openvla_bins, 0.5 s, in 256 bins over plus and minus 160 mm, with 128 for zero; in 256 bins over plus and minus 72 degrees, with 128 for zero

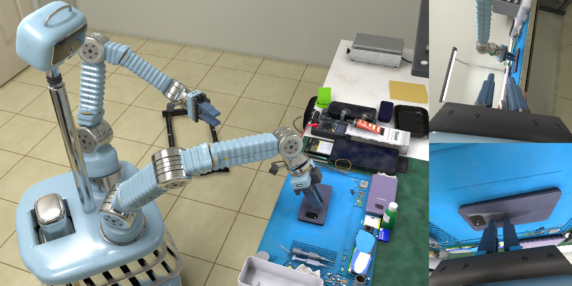R 299 172 1390, 47 78 42, 34 -59 73, 16. L 2 -82 1572, 64 46 -61, 2 79 62, 26. Camera 1040, -3 -78 -63

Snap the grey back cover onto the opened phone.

129 129 129 128 127 127 43 128 128 128 128 128 128 70
